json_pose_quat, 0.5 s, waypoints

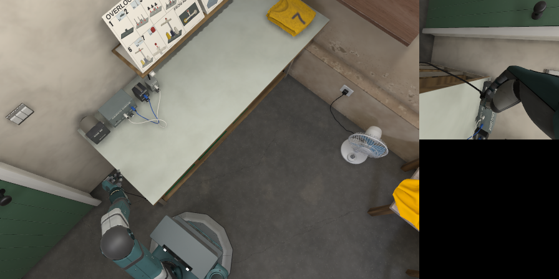R -123 -473 120, -68 -31 -67, 47 -88 -7, 2, tips 14 35 124, 16 60 125, 7 45 63. Base. Camera -182 73 1583, -23 -20 -95, -61 79 -2
{"arm": {"position": [-0.123, -0.473, 0.120], "rotation": [0.067, 0.883, 0.235, -0.401], "gripper": 0.002, "thumb": [0.014, 0.035, 0.124], "index": [0.016, 0.060, 0.125], "middle": [0.007, 0.045, 0.063]}, "base": [0.000, 0.000, 0.000]}

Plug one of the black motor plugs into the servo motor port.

{"arm": {"position": [-0.124, -0.473, 0.119], "gripper": 0.000, "thumb": [0.014, 0.041, 0.123], "index": [0.017, 0.053, 0.123], "middle": [0.006, 0.045, 0.063]}, "base": [0.029, 0.000, -0.047]}
